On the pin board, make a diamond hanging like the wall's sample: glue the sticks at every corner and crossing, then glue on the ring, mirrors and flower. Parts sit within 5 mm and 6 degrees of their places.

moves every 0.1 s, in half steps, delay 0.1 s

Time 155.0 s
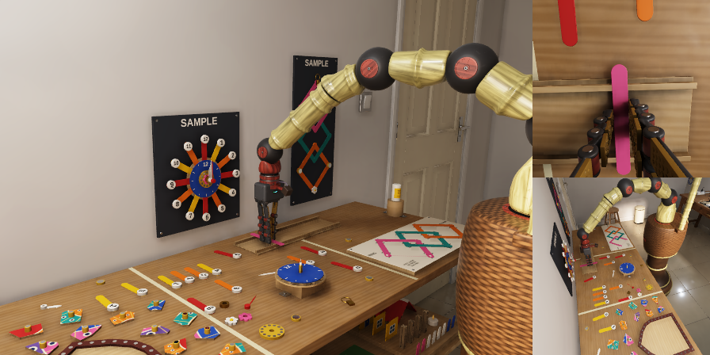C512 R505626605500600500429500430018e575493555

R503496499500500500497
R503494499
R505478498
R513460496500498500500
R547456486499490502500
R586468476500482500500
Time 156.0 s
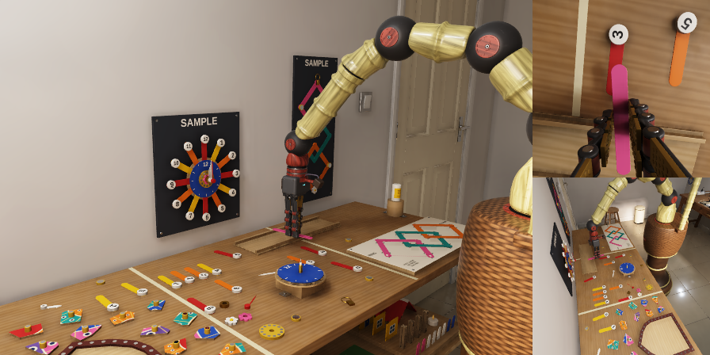C512 R529619599499600500442500418018e586475553

R620498467501474498500
R620496467499474497500
R621496465498474499500
R620498467498474499500
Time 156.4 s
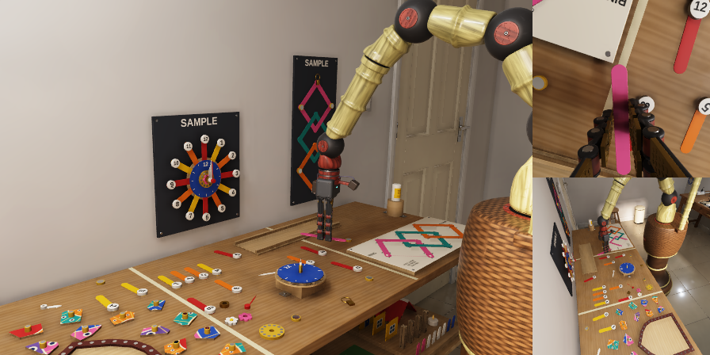C512 R553619592499600501458500409018e597464551

R622498467501474498500
R619498468501474498500
R620498467499474497500
R620498467499474497500
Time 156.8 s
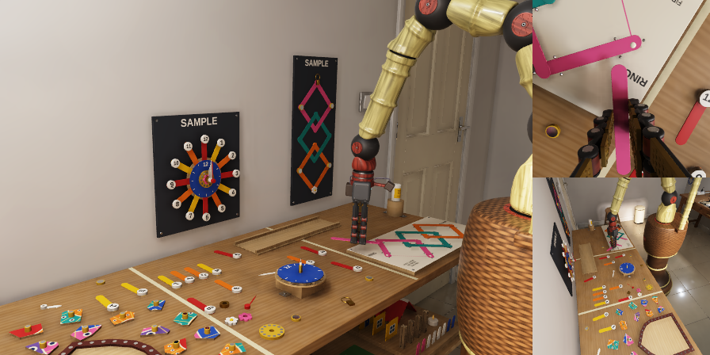C512 R580619584499600500478500402018e611455549

R619498468499474497500
R615500468499476497500
R599504472501482498500
R581508478500488500500
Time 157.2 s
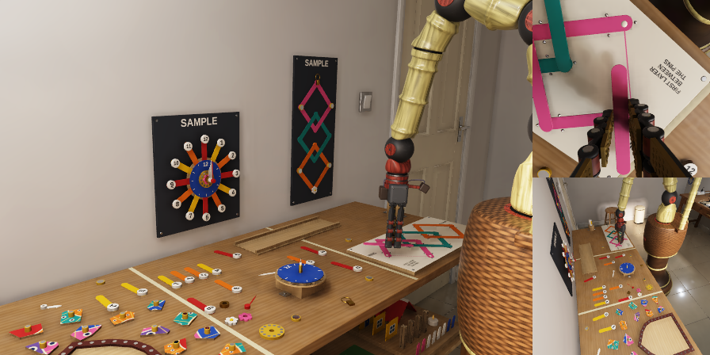C512 R602619578499600501494500400018e622451549

R563512482
R548514489
R529510492
R511502496501500498500
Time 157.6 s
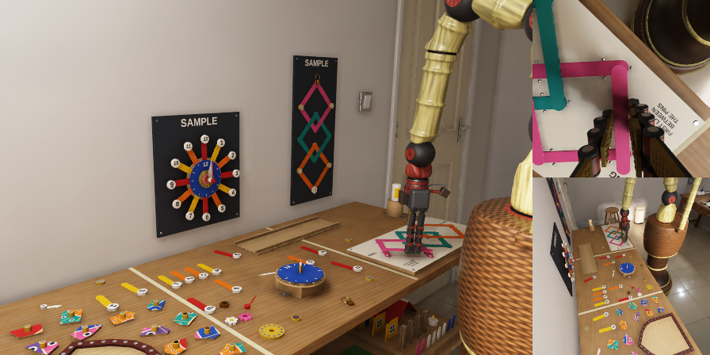C512 R612622575499600500497500400018e626451551

hold
hold
hold
R503504499
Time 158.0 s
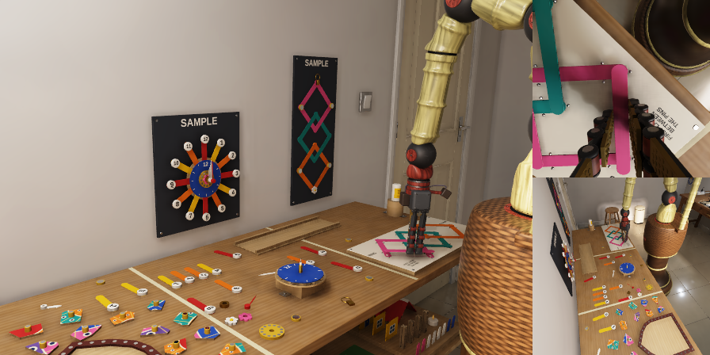C512 R612622575500600500497500400018e626452551

R504512500
R504514500
R502510501500500500504
hold
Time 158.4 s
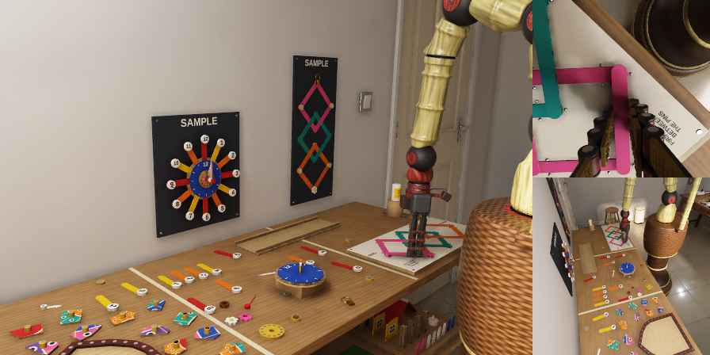C512 R613625575500600500497500400018e625454553

R501500498
hold
hold
hold
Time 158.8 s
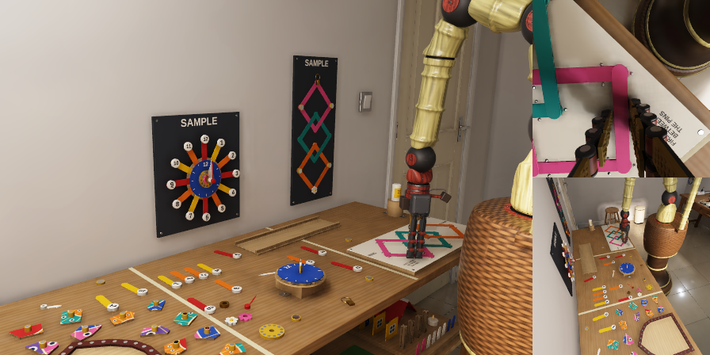C512 R613625575500600500497500400022e625454553

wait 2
R503478499
R504456506500502500532
R508438542502510501500
R516440580500518500500
R520450611500524500500
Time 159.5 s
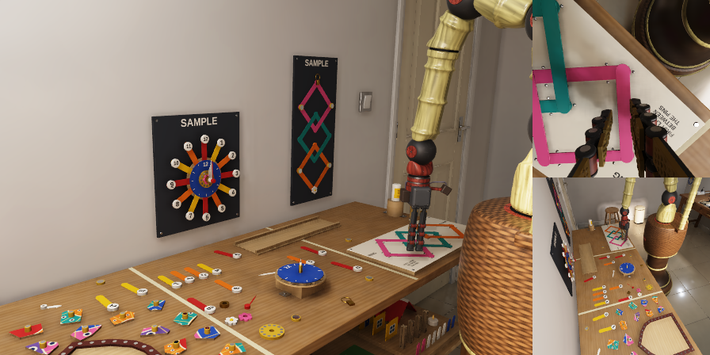C512 R613618577500600501494501400023e628449550

R523462624498528499500
R524466626500530500500
R524466626500530500500
R523464624501528498500
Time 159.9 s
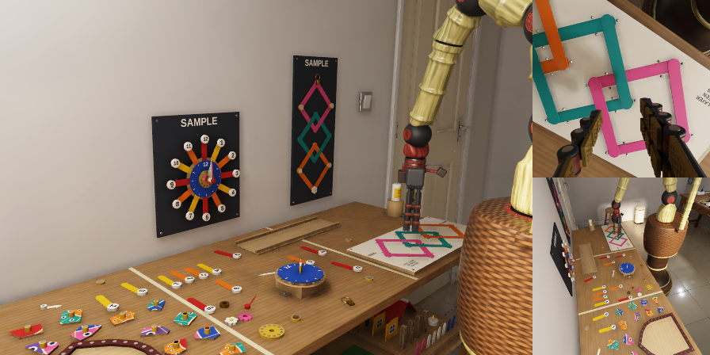C512 R618609605499600500474499404054e637448559

R523464624503528499500
R521466623503528499500
R521466623503528499500
R521466623503528499500
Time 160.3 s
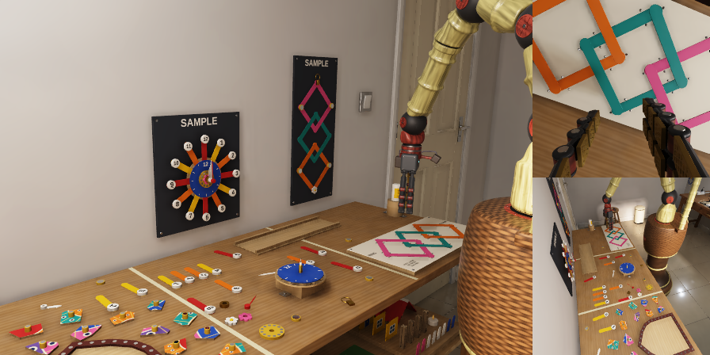C512 R622603630500600499455499411054e640452568

R521466623503528499500
R520466620502528501500
R519464622502530501500
R519468622503528499500
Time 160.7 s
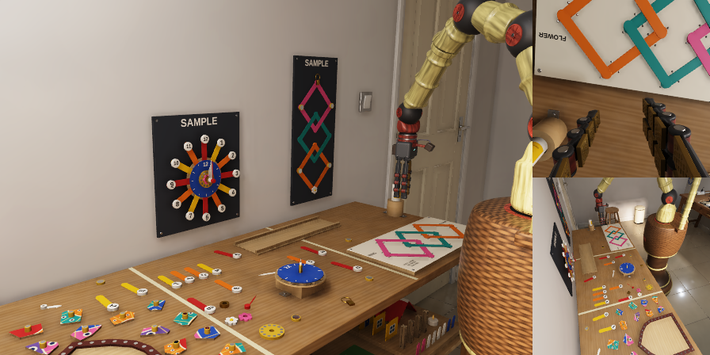C512 R626598652500600499440499420054e642458576

R521472623503526499500
R520482620503516499500
R519490613
R516498589
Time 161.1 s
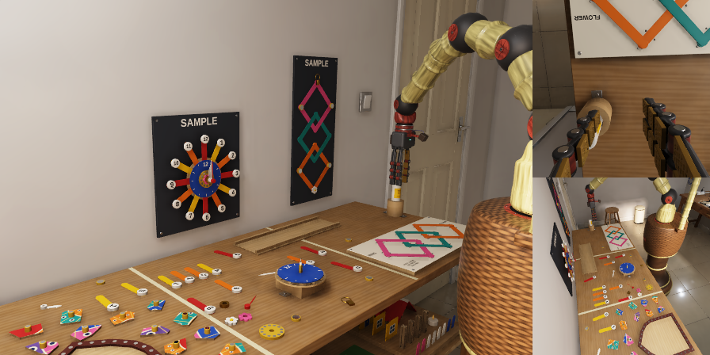C512 R630593678500600499427499431054e645470588

R510498561
R505496530
R501494507
hold
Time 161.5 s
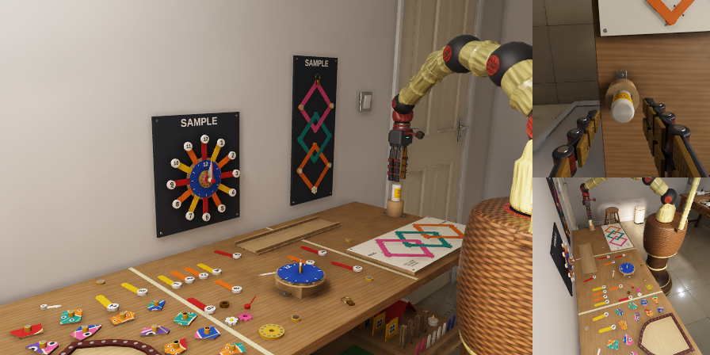C512 R633593693500600500427500431054e646482596

hold
R499498497500500500500
hold
hold
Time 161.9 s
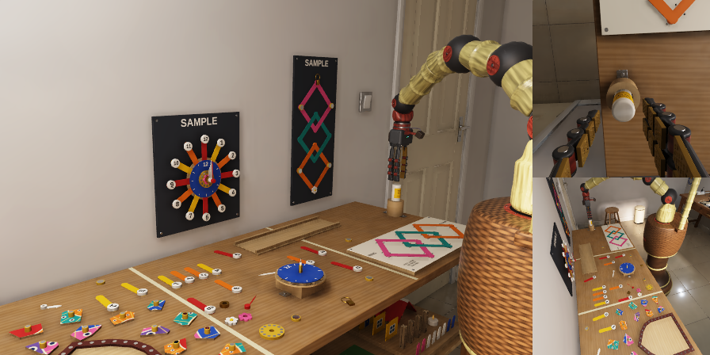C512 R632593693500600500427500431054e646482596

R497510496500500500490
R496524496
R494540495
R497544496
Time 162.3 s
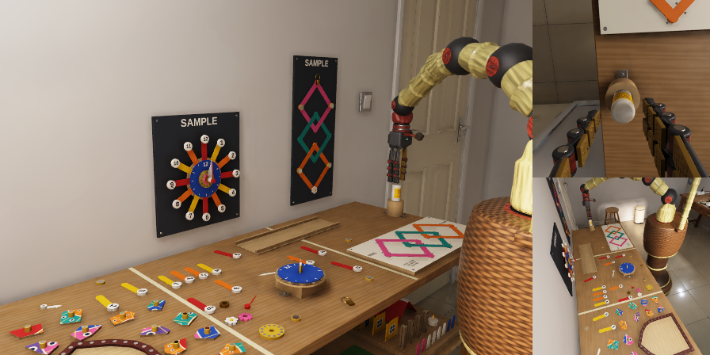C512 R632597692500600500427500431054e645485597

R499542497
R501534498
R500518496
hold
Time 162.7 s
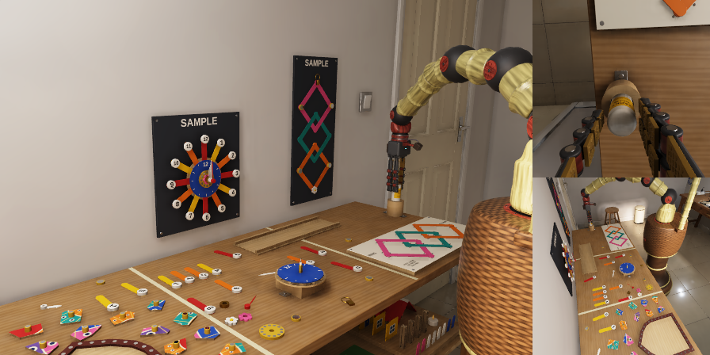C512 R632605693500600499427500431044e645490598

hold
R500496496502500501486
hold
hold
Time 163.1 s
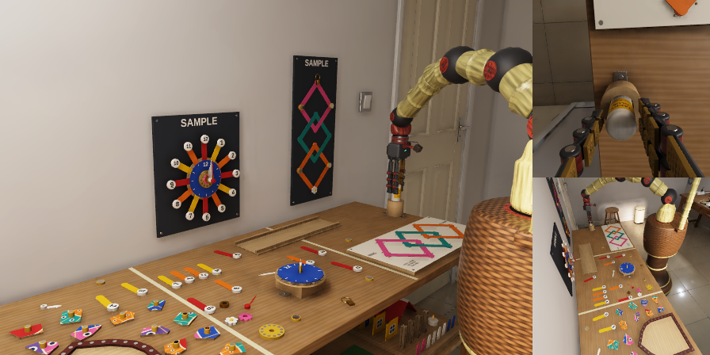C512 R632606692500600500427500431044e645489598

hold
hold
hold
hold
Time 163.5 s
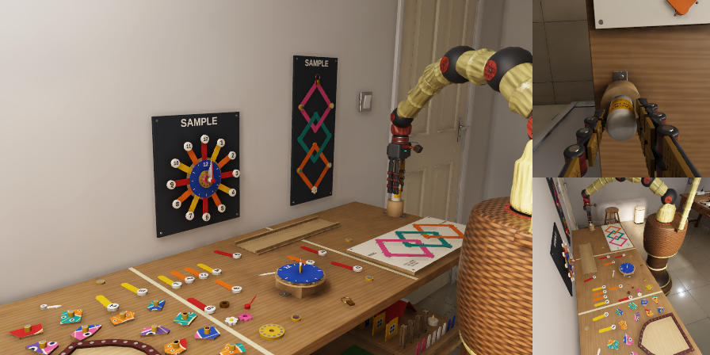C512 R632606692500600500427500431033e645489598

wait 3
R499494497
R499492497
R499476497
R500458496
R499440497
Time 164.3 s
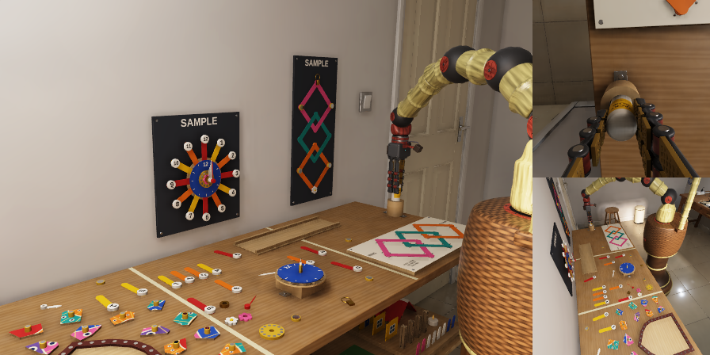C512 R632605692500600500427500431032e645488598

R502432492
R505428473
R509436446
R514462415
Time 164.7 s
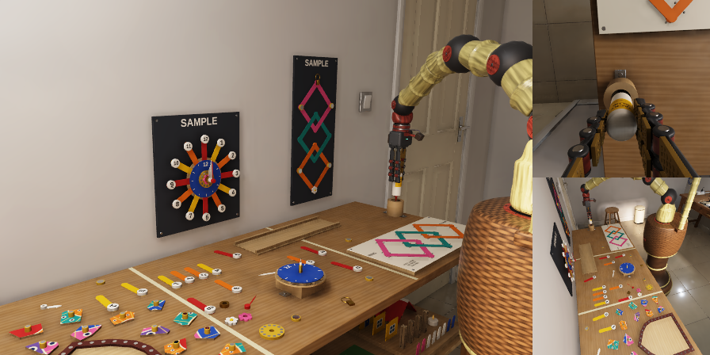C512 R632591690499600501427500431032e646475592

R518494393498500499500
R520524385
R518538388
R518544393
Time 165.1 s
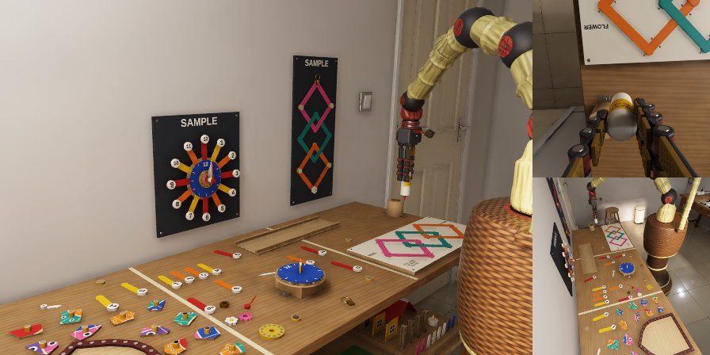C512 R636591669500600501427500431032e648461581

R517542399
R514530420
R508520444
R504508470
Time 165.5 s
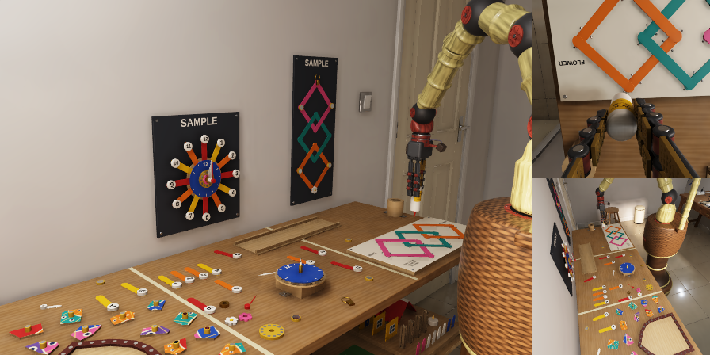C512 R639600651500600501427500431032e649457575

Re496498507
hold
hold
hold
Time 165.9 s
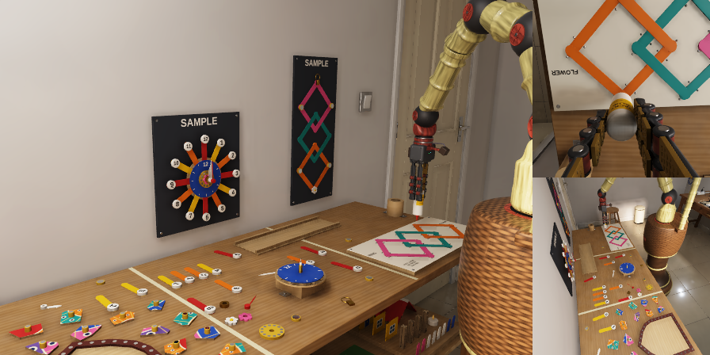C512 R639601649500600500427500431032e649456575

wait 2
R498494495
hold
R497494496
hold
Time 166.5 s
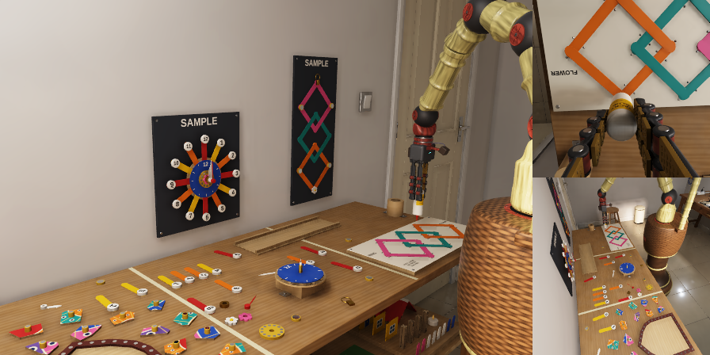C512 R639601648500600500427500431032e649456575

hold
hold
R496500498
R494506499
R496512500
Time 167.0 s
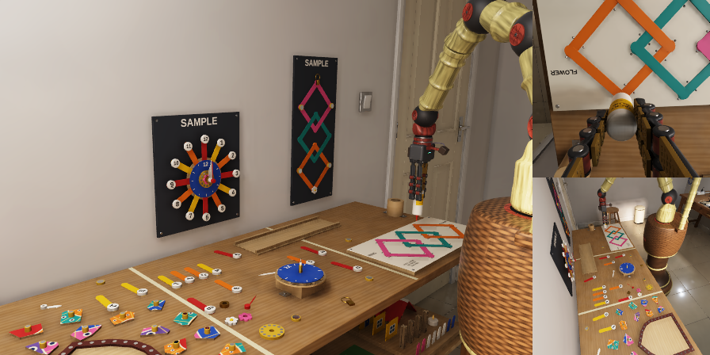C512 R638601648500600500427500431032e648457575

R498514499
R499510497
hold
R499488497
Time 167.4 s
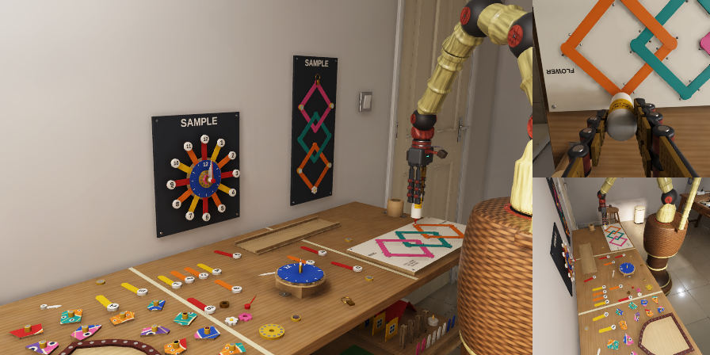C512 R638604649500600500427500431032e648458577

R500478496
R493480492
R486490484
R472496470
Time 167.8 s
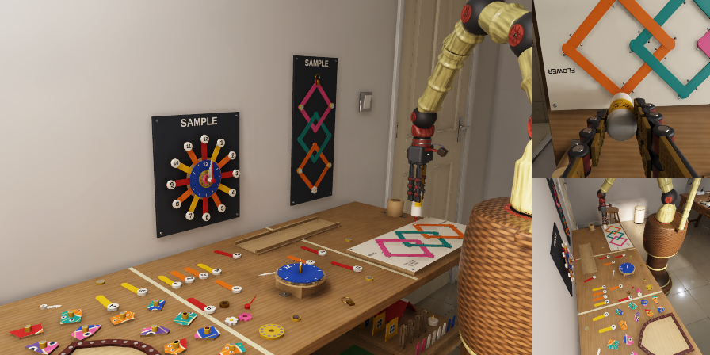C512 R637602648500600500427500431032e648457575

R458496459
R443494444
R434496435
R427494427
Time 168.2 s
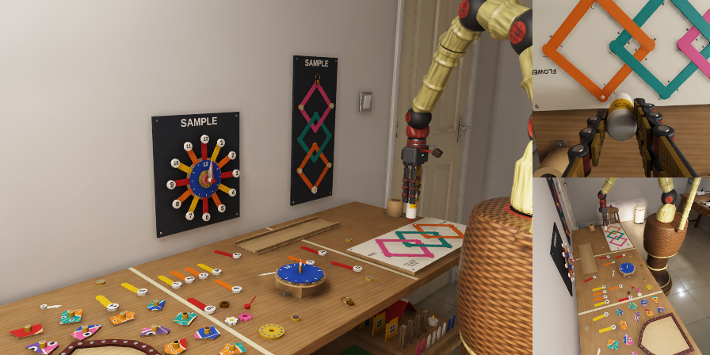C512 R628602639500600500427500431032e642453570

R423496423
R419496421
R419498421
R423496423
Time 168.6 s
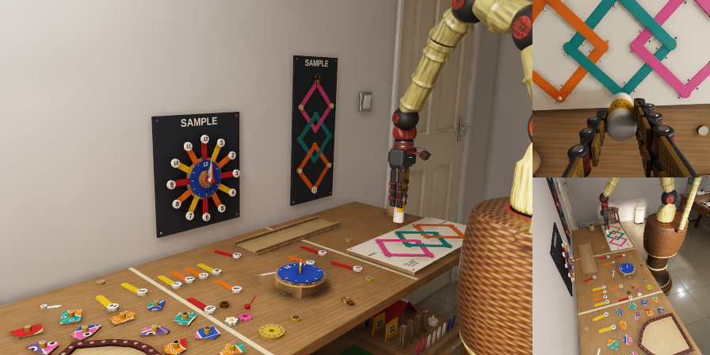C512 R614602626501600500427501432032e635450564

R430496431
R439496442
R451498451
R466496465
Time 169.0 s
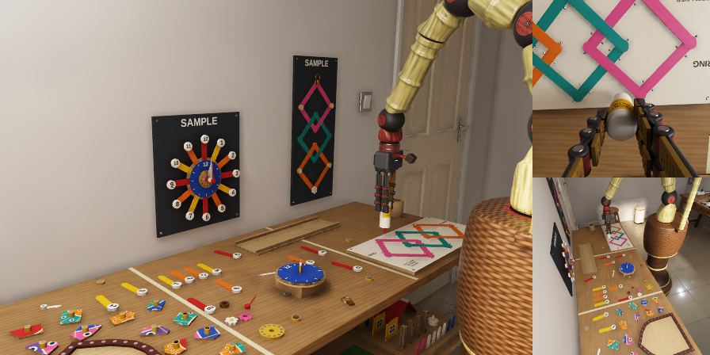C512 R599602612501600501427501432032e628447557

R480496478
R494504490
R499512497
R503512499
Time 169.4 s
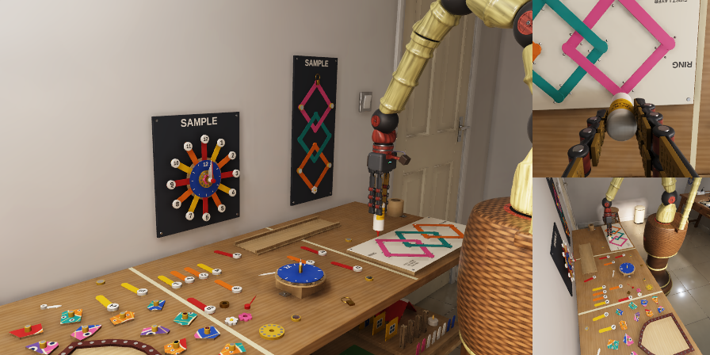C512 R594602607501600500427500432032e625448555

R502502501
R501488498
R502478496
R501480480
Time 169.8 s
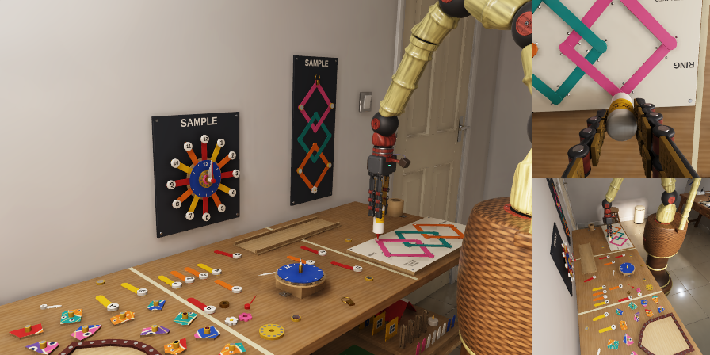C512 R594604607500600500427500431032e625448555

R500490460
R499498428
R499496405
R500498388
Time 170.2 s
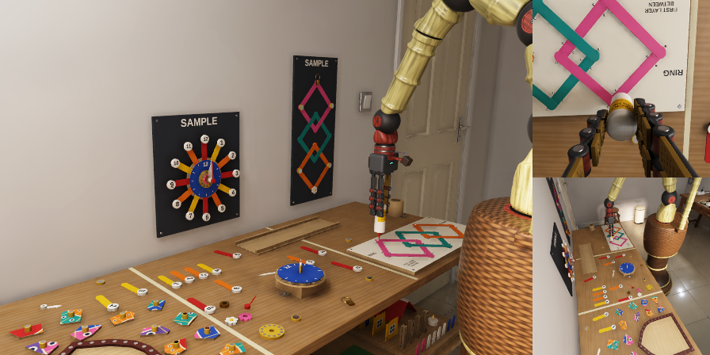C512 R594601600500600500427500432032e625445550

R500496390
R501496413
R500498442
R500506473
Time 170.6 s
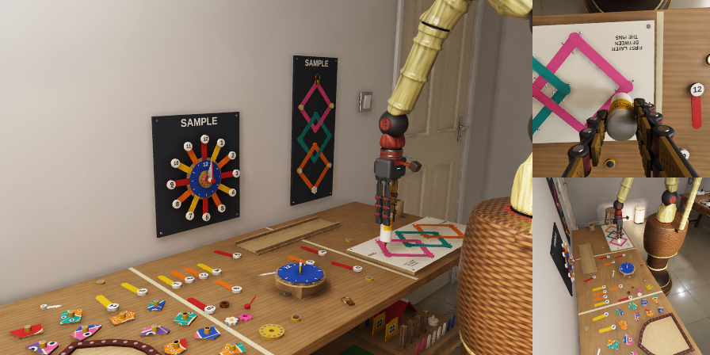C512 R593601579501600501427501431032e624440539

R502514492
R503512499
R503502499499500502500
R503486499
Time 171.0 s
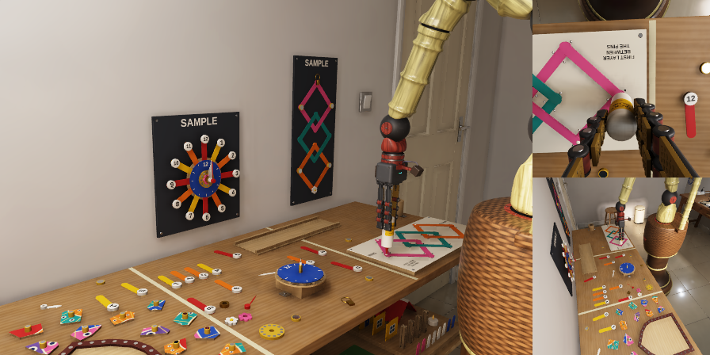C512 R593604575501600500427500432032e623441539

R507478499
R520482501
R541492498e514492507
R573498497
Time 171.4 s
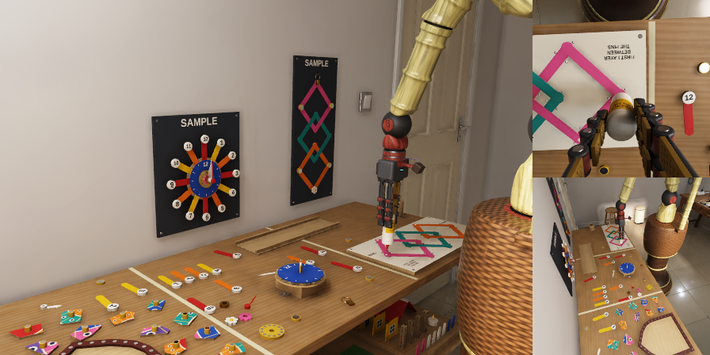C512 R595601575500600500427500431032e626439538

R599496499
R614498497
R611496498
R589498498
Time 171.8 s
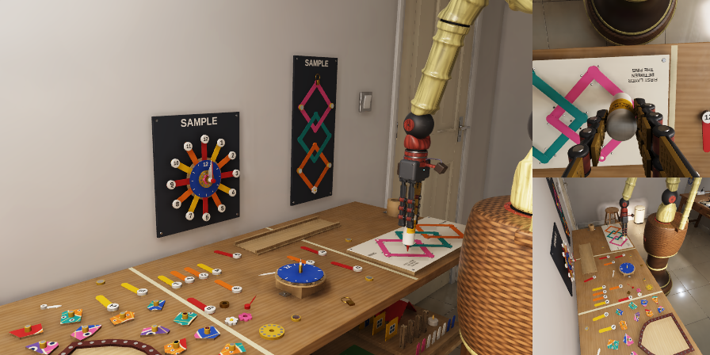C512 R612601575499600500427499432032e634436538

R559498498
R530506499
R512512499
R503510499
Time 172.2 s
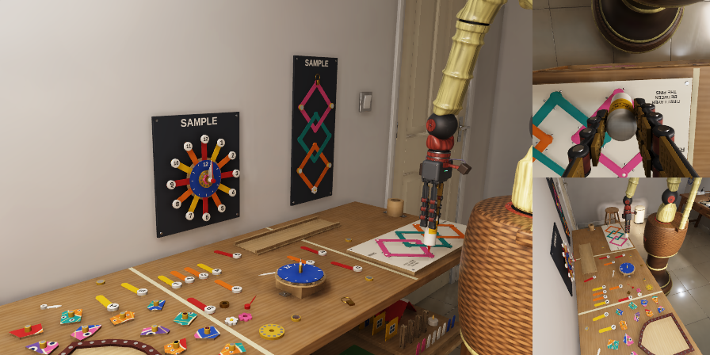C512 R625602575499600500427499431032e641436540

R501502498501500498500
R501488498
R501480498
hold
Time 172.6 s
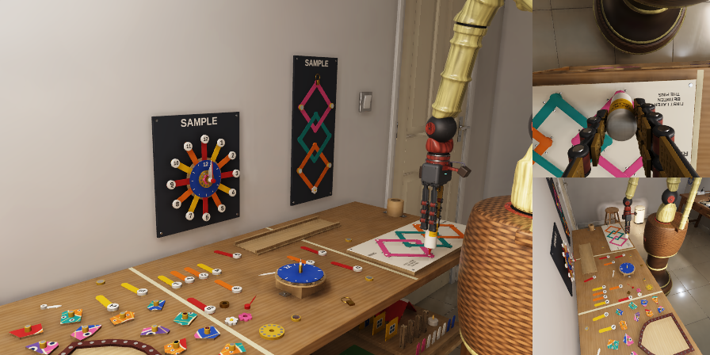C512 R625603575500600500427500432032e641435539

R503492499
hold
hold
R501496498
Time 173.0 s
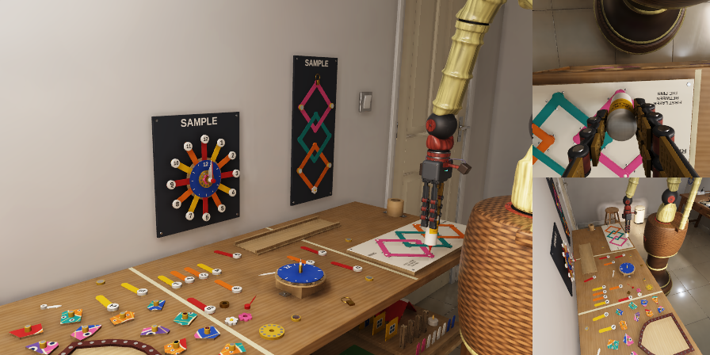C512 R625601575500600500427500432032e641435538

hold
hold
R502498501
hold
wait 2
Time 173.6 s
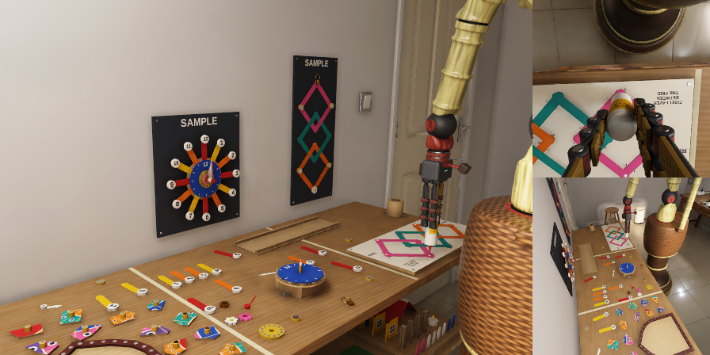C512 R625602575500600500427500432032e641435538

R509496505
R519496512
R531496527
R543498540
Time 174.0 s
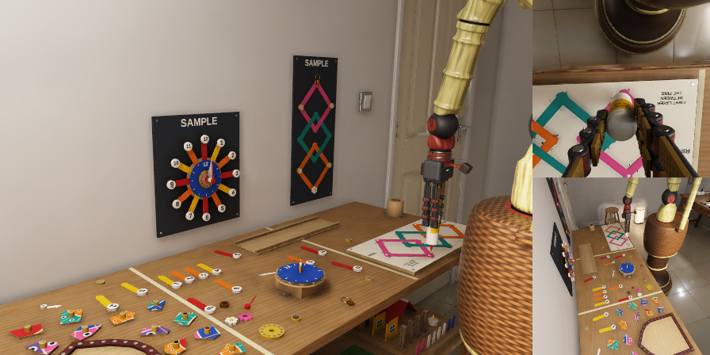C512 R628601577500600500427500431032e643435540

R556498553
R569498559
R579496569
R585498572
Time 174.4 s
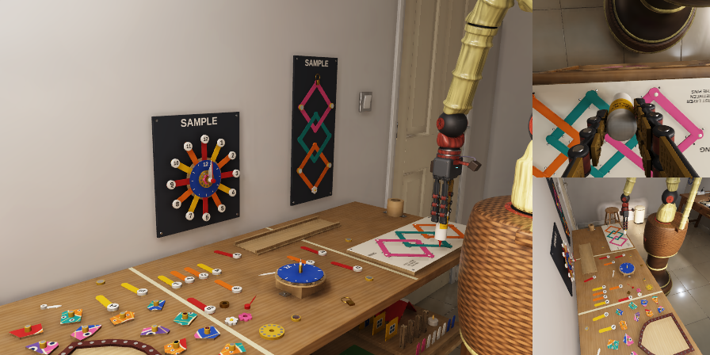C512 R639602587499600500427499432032e648437544

R586496577
R585496576
R579496574
R572498566
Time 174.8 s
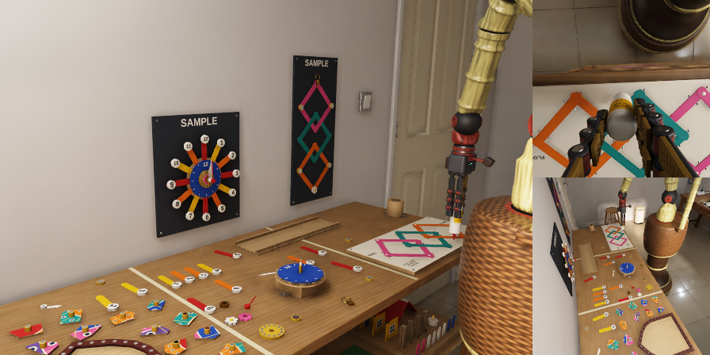C512 R656602603499600499427499432032e657440552

R561496556
R552496544
R535496529
R521498520
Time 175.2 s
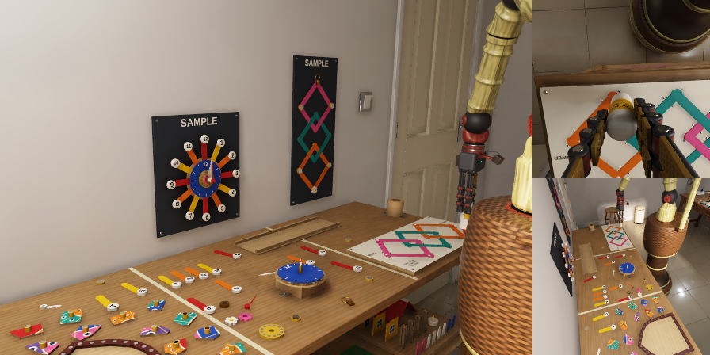C512 R668602615499600500427499432032e665443559

R510504507
R504512502
R501510498
hold
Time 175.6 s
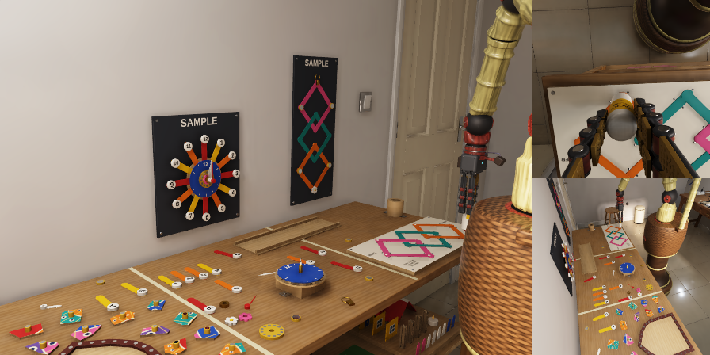C512 R670604616500600500427500431032e665445561

R499488497
R498480499
R499480515
R502490537
